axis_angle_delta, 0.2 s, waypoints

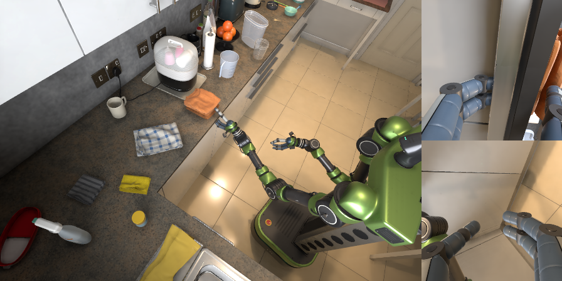R 467 -130 721, 70 43 -57, -44 -37 -82, 32, tips 0 -25 146, 12 24 146, -12 23 147. L 828 92 864, 98 18 -3, 3 0 100, 61, tips 0 86 140, 12 8 133, -12 8 133. Base. Camera 346 778 1903, 31 -44 -84, -73 -68 9

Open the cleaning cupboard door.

right gripper: 3.2; index: 0.0 0.1 0.0; middle: 0.0 0.1 0.0
left position: -0.6 -0.1 0.0; gripper: 6.1; thumb: 0.0 0.1 0.0; index: 0.0 0.0 0.0; middle: 0.0 0.0 0.0
base: 0.0 0.0 0.0
